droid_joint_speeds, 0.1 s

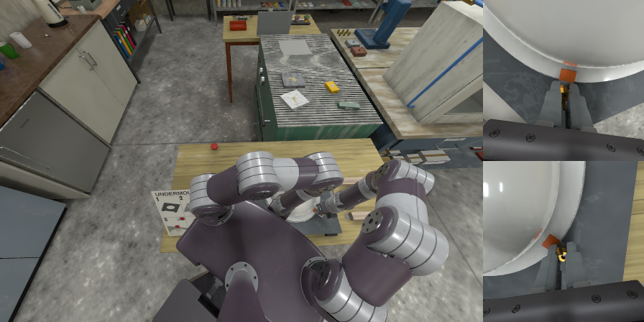R joints 2 51 39 90 64 1 74, 382 -197 79, 0 1 -100, 64 -76 0, 13. L joints -48 53 35 104 2 -12 -140, 240 -9 78, 0 0 -100, -11 -99 0, 13. Torso joints 920. Base. Head 34 60. Camera -2 38 942, 41 28 -87, 56 -83 0

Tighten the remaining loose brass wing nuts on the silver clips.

[0.06, 0.19, 0.07, -0.26, 0.88, 0.06, 0.87, 0.55, -0.07, 0.38, -0.25, 0.00, 0.32, -0.16, -2.02, 0.55, 0.065, 0.000, 0.000, 0.00, 0.00, 0.00]
